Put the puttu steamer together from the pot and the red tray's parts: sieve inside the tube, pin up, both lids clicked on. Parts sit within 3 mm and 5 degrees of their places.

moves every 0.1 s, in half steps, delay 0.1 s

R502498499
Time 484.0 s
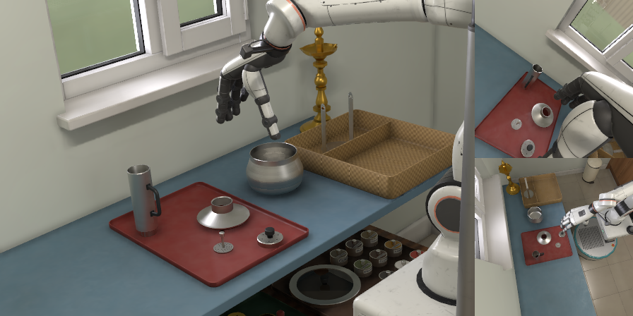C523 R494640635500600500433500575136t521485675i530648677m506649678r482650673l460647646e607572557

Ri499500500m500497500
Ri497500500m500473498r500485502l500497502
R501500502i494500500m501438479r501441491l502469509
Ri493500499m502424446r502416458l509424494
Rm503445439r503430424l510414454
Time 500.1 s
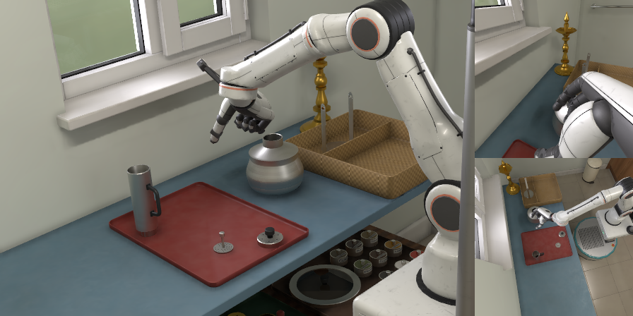C523 R474673709453581536561500579055t521514676i522618678m509562605r486557592l469557583e559583595

R418484445501478502500l501499501
R418486445501478502500
R418490445499480503500
R415490444499480503500
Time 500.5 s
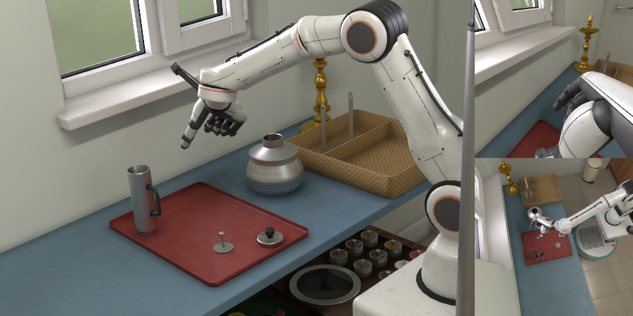C523 R456670697448580529548500588055t521514676i522618678m509562605r486557594l470555584e556584592

R418494445501482502500
R418498445502484504500
R418504445500486504500
R427512450499490503500
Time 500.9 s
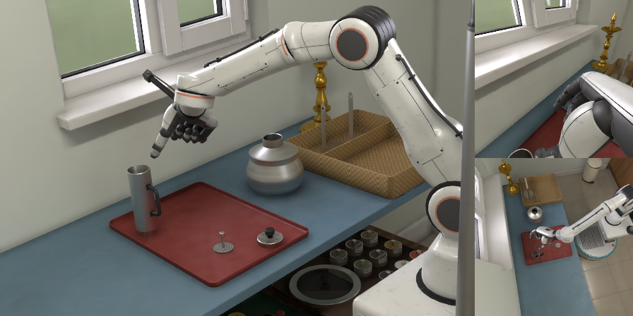C523 R439669685444580523538500593055t521514676i522618678m509562605r486557594l470555584e551586591

R445520461
R467524476501498502500
R483522488
R497514497
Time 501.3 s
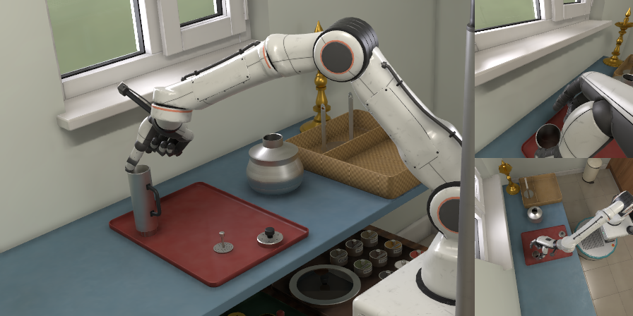C523 R426674676443579521534500594055t521514676i522618678m509562605r486557594l470555584e543590590

R502504499
hold
hold
hold
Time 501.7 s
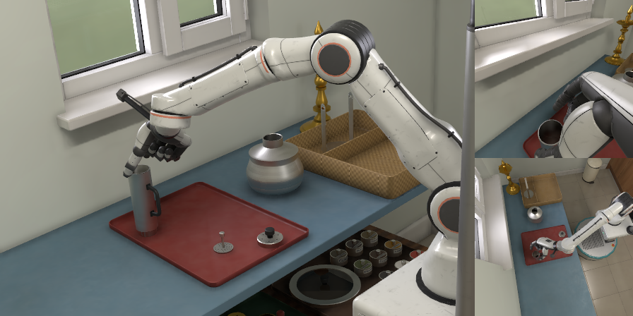C523 R425676676442579520533500594055t521514676i522618678m509562605r486557594l470555584e543591590

hold
R504498500
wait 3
R504506500t500506500i499495500
R504516498
R504526498i500495500
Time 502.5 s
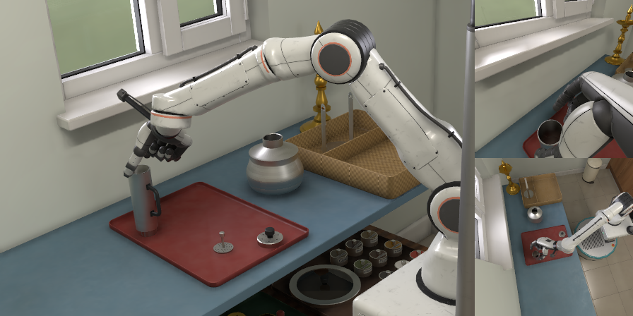C523 R425676676442579520533500594053t521515676i522618678m509562605r486557594l470555584e543591590

R504526498t500504500i500495500
R504522498t500504500i500495500
R504516498t500504500i500495500
R502508499t500504500i500495500
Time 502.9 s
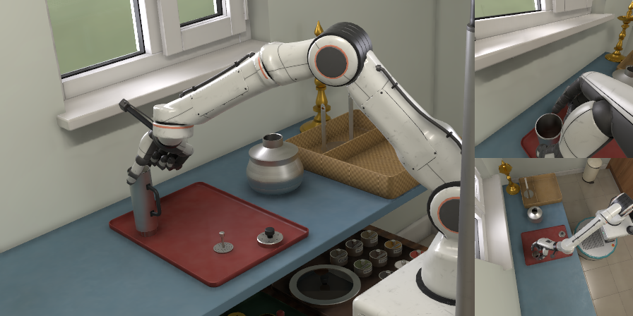C523 R425682676442579520533500594043t521522676i521610678m509562605r486557594l470555584e541592591

R503502501t500504500i500495500
Rt500504500i500495500
Rt500504500i500496500
Rt500505500i500495500
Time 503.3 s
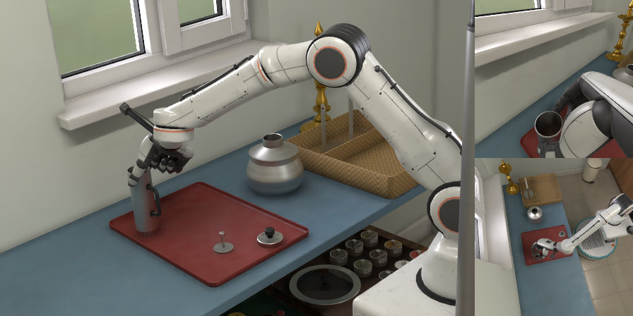C523 R425683676442579520533500594036t521526676i521605678m509562605r486557594l470555584e541593591

Rt500500501i500499500
Rt501509499i501491499m500500499r500500498l500500499
Rt501519496i502482496m500500495r500500496l501500496
Rt502527494i503474494r500500496
Rt502525494m500500495r500500496l501501496
R504494498t502527494i503473493m500500496r500500496l501501496
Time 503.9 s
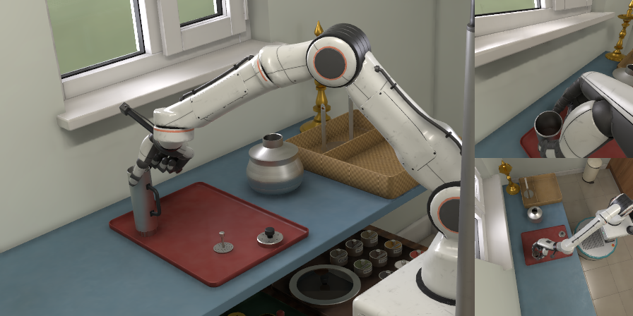C523 R425684676442579520533500594030t521530677i521602678m509562600r486557590l470555581e541593591

R504482498m500500496r500500496
R504466500m500500496r500501496l500501497
R515442509500502500500m500500496r500501496l500501497
R532428518500504500500m500500496r500501496l500501497
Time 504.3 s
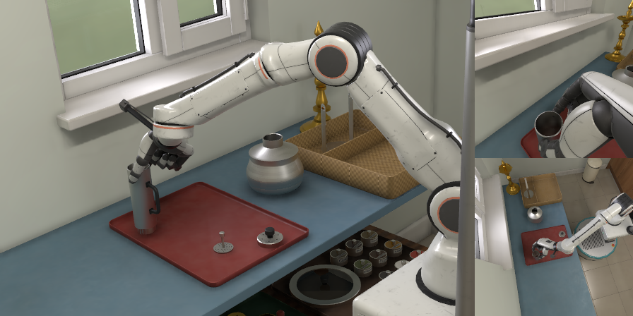C523 R426679676442579521534500594030t521530677i521601678m509562595r486557585l470557577e543591590

R552424531500508500500m500500496r499501496l500501497
R567432542500512500500
R574440547500514500500m500501497r499502498l500501498
R577446548500516500500
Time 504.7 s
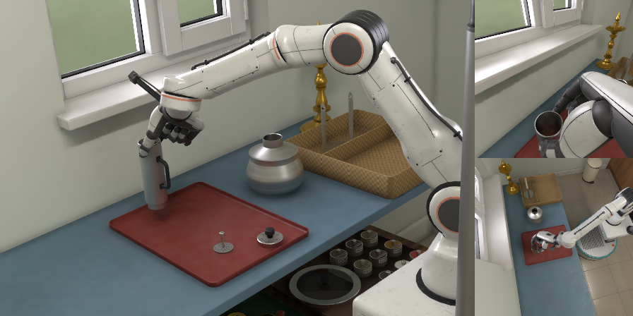C523 R437664684444579525540500592030t521530677i521601678m509562591r486558581l469558573e552585589

R580450549500518500500
R582456548499518498500m500501500r500502499l500501500
R582458550499518498500
R581460553500520500500
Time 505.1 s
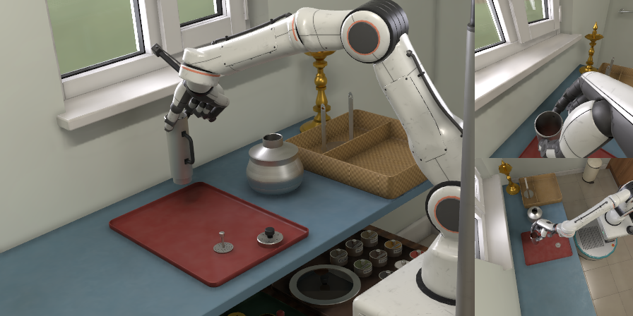C523 R454654695448579531551500586031t521530677i521601678m509564589r486560580l469559572e559581589

R584464554500520500500
R586466553502520499500
R586468553502520499500
R583472552500520500500
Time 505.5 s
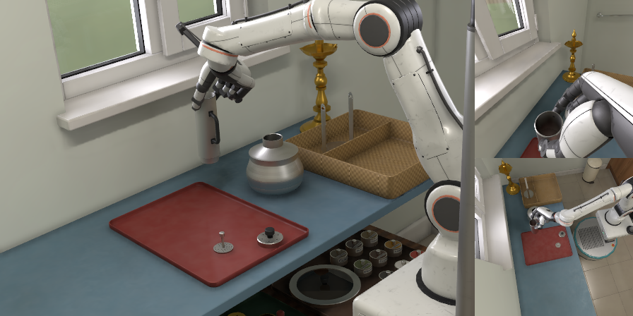C523 R473647707452579538563500578031t521530677i521601678m509564589r486561580l469560572e565579590

R584474554500518500500
R586480553502516499500
R589484554502514499500
R586488553499512498500
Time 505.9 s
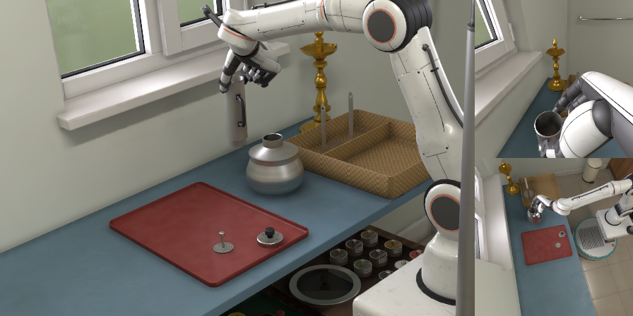C523 R491643720457579544572501569031t521530677i521601678m509564589r486561580l469560572e569578593

R577494548500510500500
R564502539
R545504526502502499500
R532504516
